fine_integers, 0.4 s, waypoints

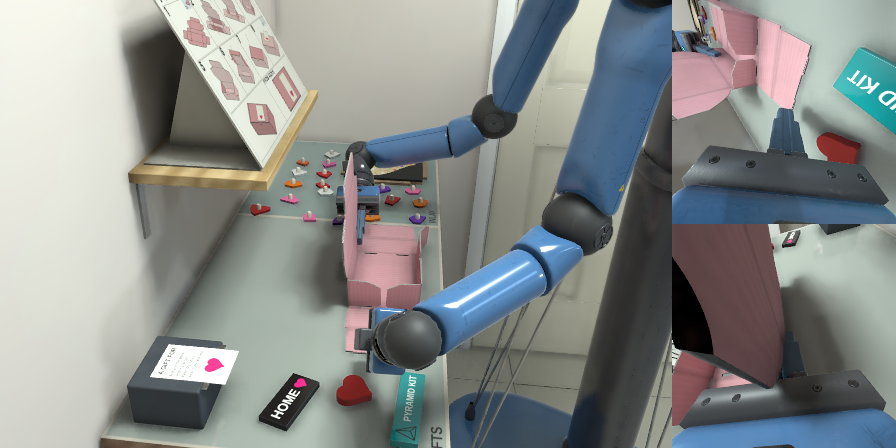R 467 -94 48, 2 87 -50, 100 -5 -5, 6. L 430 275 55, 23 -75 -62, 2 64 -76, 0. Base. Camera 443 1093 704, 5 -88 -47, -100 -6 1
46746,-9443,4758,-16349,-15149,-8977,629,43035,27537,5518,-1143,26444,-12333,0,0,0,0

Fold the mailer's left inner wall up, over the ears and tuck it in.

46882,-9787,5319,-16001,-14642,-9115,48,43190,27405,5116,-1163,26432,-12372,0,5,0,0
